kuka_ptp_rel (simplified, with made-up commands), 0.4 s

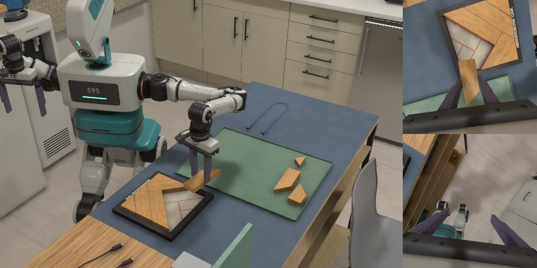R joints -26 135 66 111 -42 98 -120, 317 -196 254, 0 0 -100, 0 -100 0, 128. L joints 83 84 -64 103 94 -109 -10, 376 468 90, 0 0 -100, -51 -86 0, 48. Torso joints 206. Base. Camera 1632 728 1120, -82 -17 -55, -19 98 -1

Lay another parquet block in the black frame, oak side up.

R: PTP_REL {A1 0.08, A2 0.06, A3 0.06, A4 -0.11, A5 0.09, A6 0.11, A7 0.00}
L: PTP_REL {A1 0.35, A2 -7.56, A3 -2.67, A4 1.69, A5 -0.70, A6 1.97, A7 -21.25}
L: GRIP(38.5)
